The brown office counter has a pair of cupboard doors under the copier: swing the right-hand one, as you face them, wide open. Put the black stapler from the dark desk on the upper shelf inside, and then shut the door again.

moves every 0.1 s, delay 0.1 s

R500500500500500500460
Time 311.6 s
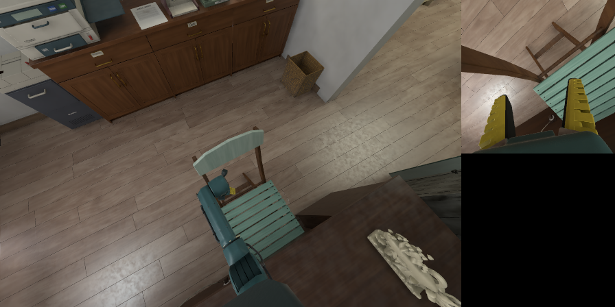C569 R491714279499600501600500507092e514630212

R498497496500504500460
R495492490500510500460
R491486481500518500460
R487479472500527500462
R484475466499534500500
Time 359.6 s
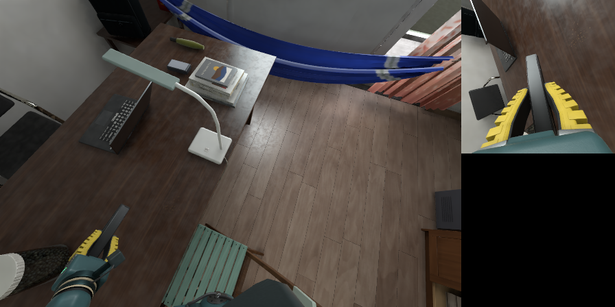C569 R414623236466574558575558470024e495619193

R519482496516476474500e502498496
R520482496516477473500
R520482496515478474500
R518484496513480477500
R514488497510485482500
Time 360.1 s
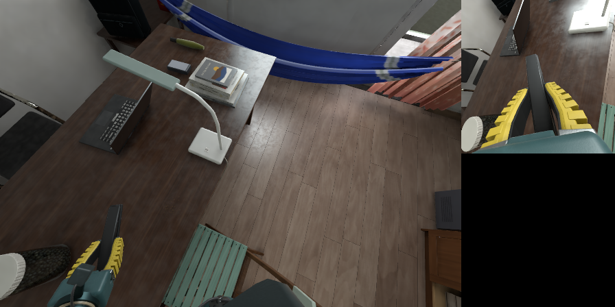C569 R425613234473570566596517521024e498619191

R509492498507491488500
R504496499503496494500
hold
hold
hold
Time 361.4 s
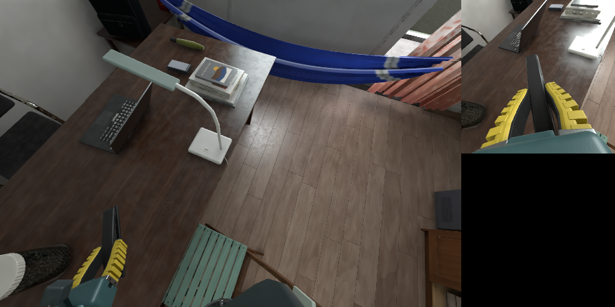C569 R428610233475568569594500534024e498618191

B500499499
B498498496
B496498493
B494496489
B493493484
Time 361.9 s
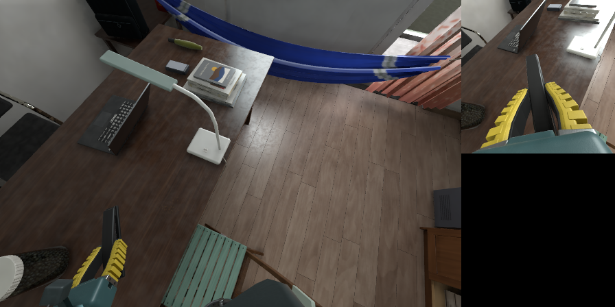C569 R428610233475569569594500534024e498618191

B491491480
B488490477
B486489473
B484486469
B483483466
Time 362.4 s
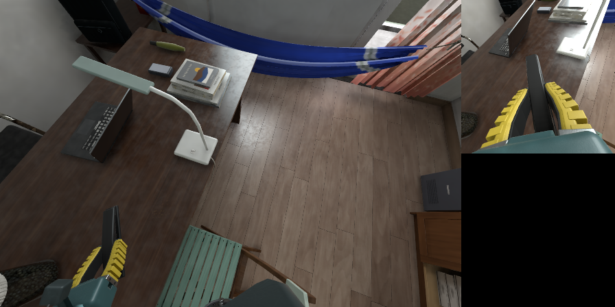C569 R428610233475569569594500534024e499618191

B481480463
B478478459
B477475456
B476470453
B475467450
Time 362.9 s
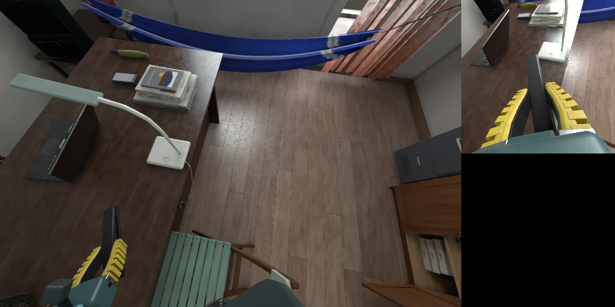C569 R428610233475569568594500534024e500618191

B473463447
B473460444
B473455442
B474451440
B474447438
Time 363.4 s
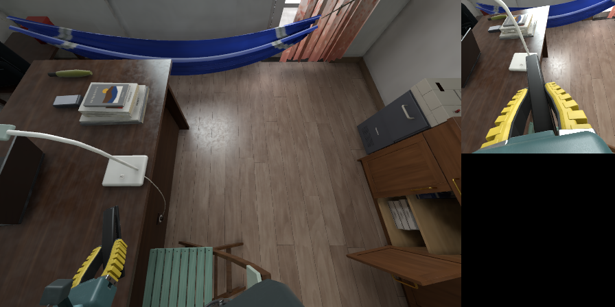C569 R428610233475569568594500534024e501618192

B475443436
B477439435
B480436433
B483433432
B485430431
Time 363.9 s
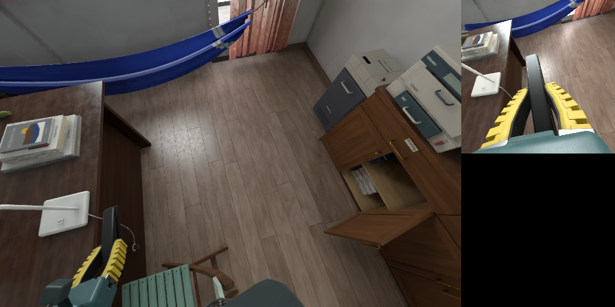C569 R428610233475569568594500534024e501618193

B488427430
B493426430
B497425429
B501425429
B505426429
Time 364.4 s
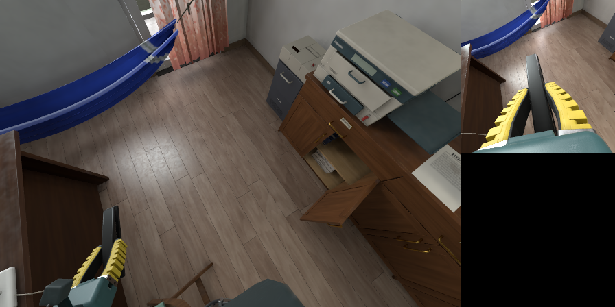C569 R428610233475569568594500534024e501618194

B508427430
B512428431
B516431432
B519434432
B522437433
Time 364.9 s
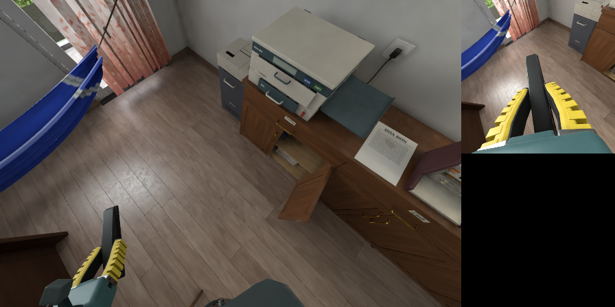C569 R428610233475569568594500534024e500618194

B524441435
B526445437
B527449439
B528453441
B528457443
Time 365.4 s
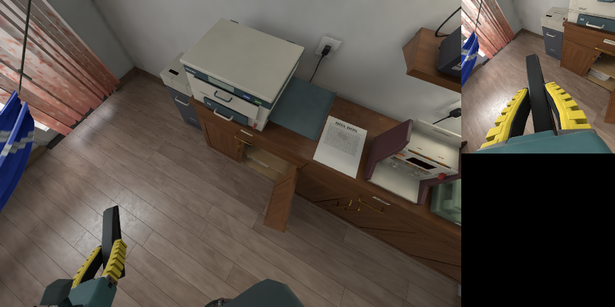C569 R428610233475569568594500534024e499618194

B527461445
B527466448
B527470451
B525473454
B523477456
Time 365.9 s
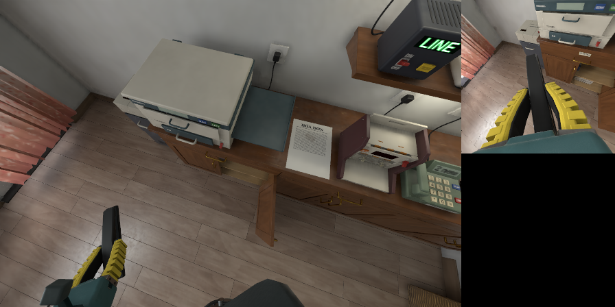C569 R428610233475569568594500534024e499618193

B521480460
B520483464
B518485467
B516487470
B514490474
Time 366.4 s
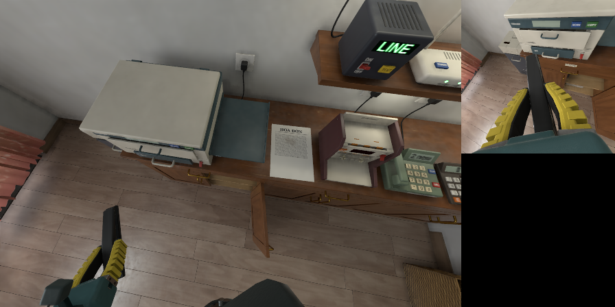C569 R428610233475569569594500534024e498618192

B512492478
B509494482
B507495486
B505497490
B504498493
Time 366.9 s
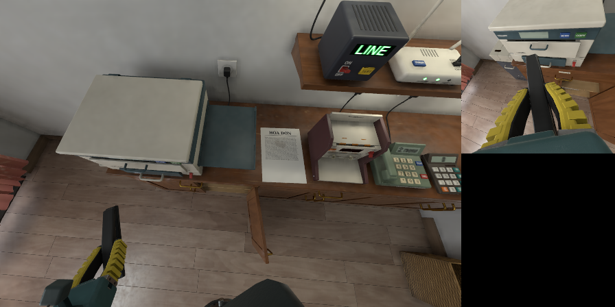C569 R428610233475569569594500534024e498618191

hold
hold
hold
hold
hold
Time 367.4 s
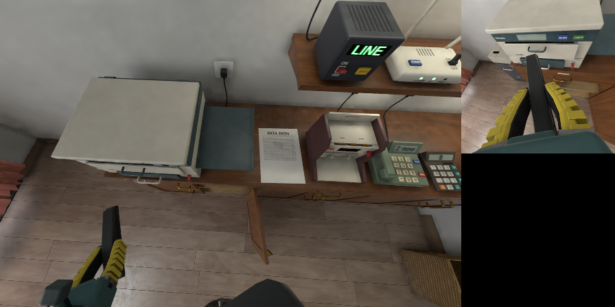C569 R428610233475568569594500534024e498618191

R500501500
R500503500e500504500
R500507500e499508500
R500511500e499512500
R500515500e500516500
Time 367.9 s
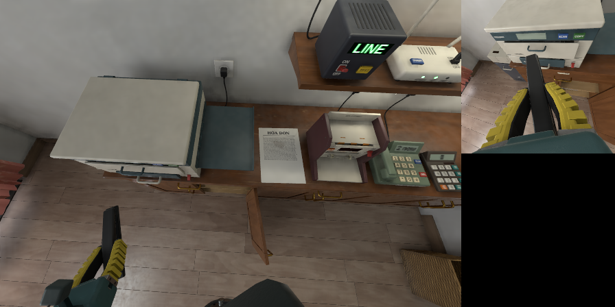C569 R428610233475569569594500534024e498619191

R500519500e500519500
R500522500e501521500
R500525500e503522500
R500524500e502522500
R500521500e500521500
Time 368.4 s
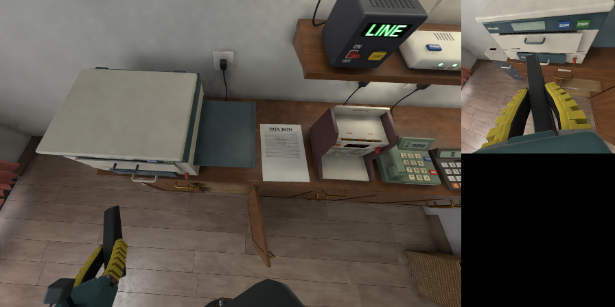C569 R428612233475568569594500534024e499620191

R500521500e500521500
R500521500e500521500
R500521500e500521500
R500519499e499520500
R500520499e500520500
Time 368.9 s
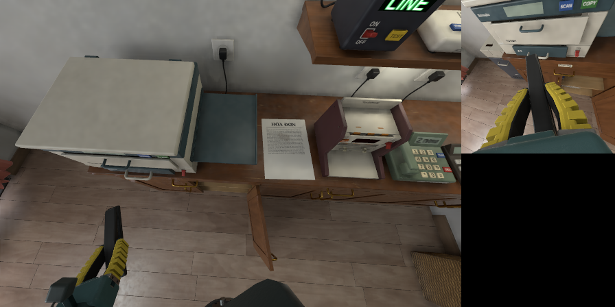C569 R428612233475568569594500534024e499620191

R500519500e500520500
R500519500e499520500
R500520500e500520500
R500520500e500520500
R500519500e500520500
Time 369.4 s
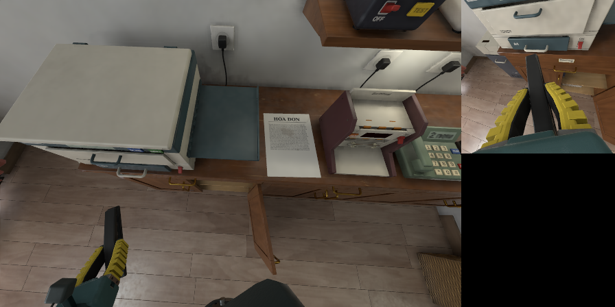C569 R428612233475568569594500534024e499620191

R500518500e499519500
R500518500e499519500
R500520500e500520500
R500520500e500520500
R500520500e500520500
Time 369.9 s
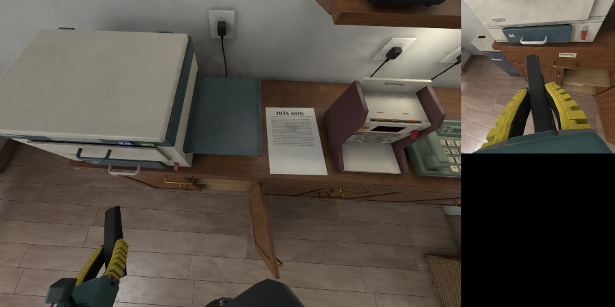C569 R428612233475569569594500534024e499620191

R500520500e500520500
R500520500e500520500
R500519500e500519500
R500517500e499518500
R500518500e499518500
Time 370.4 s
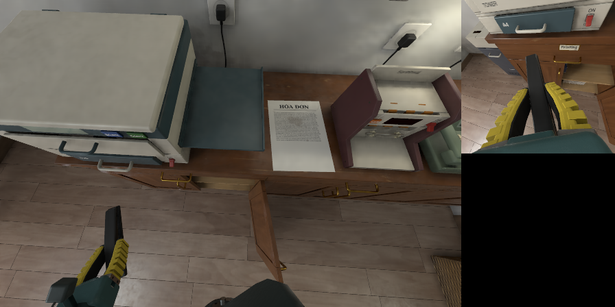C569 R428612233475568569594500534024e499620191

R500519500e500519500
R500518500e500519500
R500517500e499518500
R500518500e500518500
R500517500e499518500
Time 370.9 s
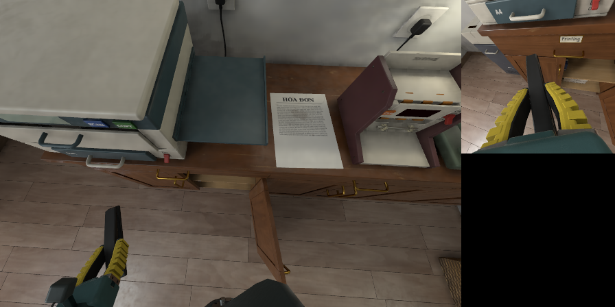C569 R428612233475568569594500534024e499620191

R500514500e497517500
R499510500e496514499
R499505500e497509500
Re499503500
hold
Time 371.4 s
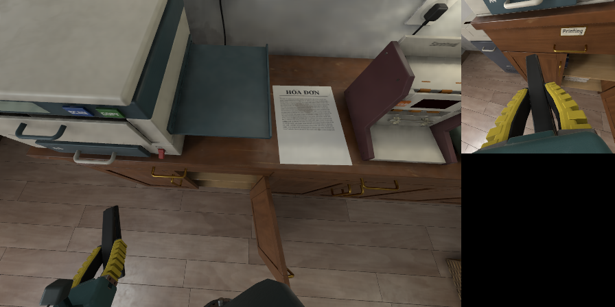C569 R428610233475568569594500534024e497618191

hold
hold
hold
R504507503500501500500
R509516506500503500500
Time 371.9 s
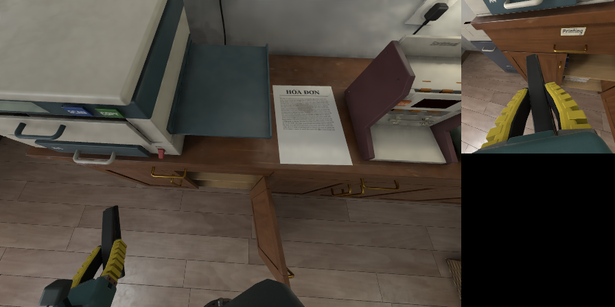C569 R428611234476569569594500533024e499619191

R515526511500506500500
R520535515500508500500
R523540517501508500500
R525542518501509500500
R525543518500509500500
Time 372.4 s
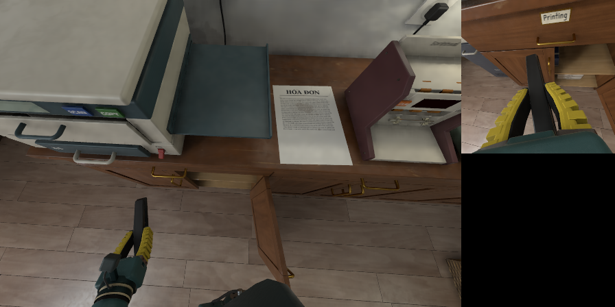C569 R439630242486568572598500520024e512625194

R524543518500509500500
R524543518500509500500
R525543518500509500500
R525543518501509500500
R525543518501509500500
